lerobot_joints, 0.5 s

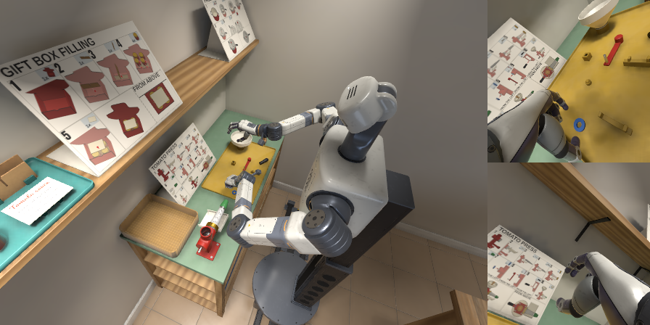R joints 18 71 -41 132 -11 -54 85, 535 -292 1137, 61 0 -79, 79 -5 61, 51, tips 15 14 124, 23 80 125, 6 80 125, -10 40 66, -21 39 60. L joints 42 -4 -86 68 12 -55 58, 475 -180 847, 0 0 -100, -87 50 0, 38, tips 16 -11 115, 15 -85 121, 6 -44 74, -10 -40 66, -21 -39 59. Torso joints 868. Base. Camera 198 572 1891, 21 -67 -72, -93 -36 6
{"right_j1.pos": 17.7, "right_j2.pos": 71.0, "right_j3.pos": -40.6, "right_j4.pos": 131.6, "right_j5.pos": -11.4, "right_j6.pos": -54.1, "right_j7.pos": 84.8, "right_grip.pos": 53, "right_thumb_x.pos": 14.6, "right_thumb_y.pos": 14.2, "right_thumb_z.pos": 124.3, "right_index_x.pos": 23.5, "right_index_y.pos": 79.6, "right_index_z.pos": 125.5, "right_middle_x.pos": 6.1, "right_middle_y.pos": 79.9, "right_middle_z.pos": 125.1, "right_ring_x.pos": -9.7, "right_ring_y.pos": 40.0, "right_ring_z.pos": 65.8, "right_little_x.pos": -21.0, "right_little_y.pos": 38.8, "right_little_z.pos": 59.8, "left_j1.pos": 42.1, "left_j2.pos": -3.9, "left_j3.pos": -86.2, "left_j4.pos": 67.6, "left_j5.pos": 11.7, "left_j6.pos": -55.0, "left_j7.pos": 57.6, "left_grip.pos": 40, "left_thumb_x.pos": 15.5, "left_thumb_y.pos": -11.2, "left_thumb_z.pos": 115.5, "left_index_x.pos": 15.1, "left_index_y.pos": -85.2, "left_index_z.pos": 121.1, "left_middle_x.pos": 6.2, "left_middle_y.pos": -43.6, "left_middle_z.pos": 74.2, "left_ring_x.pos": -9.7, "left_ring_y.pos": -40.1, "left_ring_z.pos": 66.0, "left_little_x.pos": -21.2, "left_little_y.pos": -38.8, "left_little_z.pos": 59.3, "t1.pos": 867.9, "forward.pos": 0.0, "left.pos": 0.0, "turn_left.pos": 0.0}

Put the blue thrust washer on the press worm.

{"right_j1.pos": 17.7, "right_j2.pos": 71.1, "right_j3.pos": -40.5, "right_j4.pos": 131.6, "right_j5.pos": -11.3, "right_j6.pos": -54.1, "right_j7.pos": 84.9, "right_grip.pos": 53, "right_thumb_x.pos": 14.1, "right_thumb_y.pos": 13.6, "right_thumb_z.pos": 124.4, "right_index_x.pos": 23.4, "right_index_y.pos": 80.1, "right_index_z.pos": 125.6, "right_middle_x.pos": 6.2, "right_middle_y.pos": 80.5, "right_middle_z.pos": 124.5, "right_ring_x.pos": -9.8, "right_ring_y.pos": 39.8, "right_ring_z.pos": 66.1, "right_little_x.pos": -20.8, "right_little_y.pos": 38.7, "right_little_z.pos": 59.8, "left_j1.pos": 40.5, "left_j2.pos": -5.9, "left_j3.pos": -88.2, "left_j4.pos": 60.3, "left_j5.pos": 9.8, "left_j6.pos": -49.2, "left_j7.pos": 59.3, "left_grip.pos": 26, "left_thumb_x.pos": 16.7, "left_thumb_y.pos": -20.0, "left_thumb_z.pos": 106.4, "left_index_x.pos": 16.7, "left_index_y.pos": -73.4, "left_index_z.pos": 107.1, "left_middle_x.pos": 6.3, "left_middle_y.pos": -43.5, "left_middle_z.pos": 73.2, "left_ring_x.pos": -9.8, "left_ring_y.pos": -40.2, "left_ring_z.pos": 65.7, "left_little_x.pos": -21.0, "left_little_y.pos": -38.9, "left_little_z.pos": 59.0, "t1.pos": 867.5, "forward.pos": 0.0, "left.pos": 0.1, "turn_left.pos": 0.0}
